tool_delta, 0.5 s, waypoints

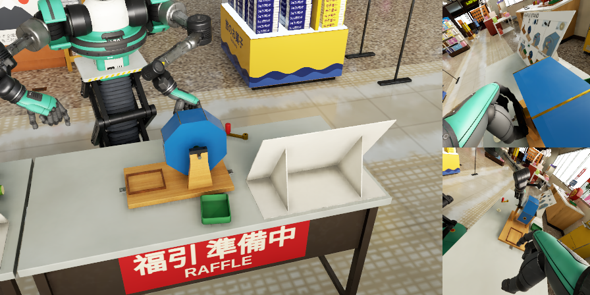R -521 687 1128, -2 98 18, 99 0 16, 54, tips 15 0 124, 15 94 125, 6 43 74, -10 41 66, -21 39 60. L -114 781 1260, 5 96 -26, -97 -2 -26, 34, tips 15 -11 124, 16 -75 124, 6 -45 63, -10 -43 56, -22 -42 51. Base. Camera 951, -1 57 82, 100 1 0

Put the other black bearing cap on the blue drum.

R500500500500500500501t500500500i500500500m500500500r500500500l500500499 L502500499500500500507t500505500i500494500m500500500r500500500l501500500 B500500500
